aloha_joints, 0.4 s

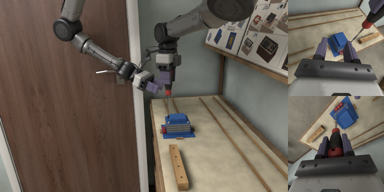R joints 56 0 -114 97 52 -75 -33, 259 94 253, 0 0 -100, 60 80 0, 33. L joints -35 25 -14 97 -43 19 48, 242 215 186, 75 -55 -36, -59 -81 0, 45. Torso joints 692. Base. Camera 70 -701 489, 11 93 -34, 99 -14 -5
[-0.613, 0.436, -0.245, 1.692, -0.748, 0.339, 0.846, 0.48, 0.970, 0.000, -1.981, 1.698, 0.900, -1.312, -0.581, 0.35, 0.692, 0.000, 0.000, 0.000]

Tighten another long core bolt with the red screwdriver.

[-0.613, 0.436, -0.246, 1.692, -0.748, 0.339, 0.847, 0.48, 0.967, -0.005, -1.994, 1.682, 0.896, -1.295, -0.625, 0.00, 0.692, 0.000, 0.000, 0.000]
